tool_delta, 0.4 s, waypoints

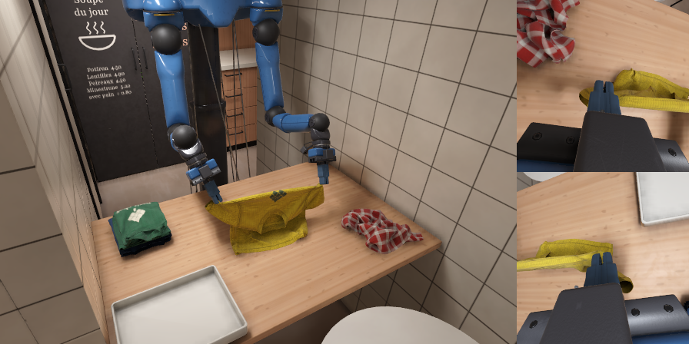R -126 616 844, 46 80 -38, -82 22 -52, 3. L 253 657 1020, 7 81 -58, -89 -22 -41, 2. Base. Camera 829, 1 52 86, 100 -1 0

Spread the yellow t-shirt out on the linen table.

R417508507500488502498 L434494504498489498499 B500500500
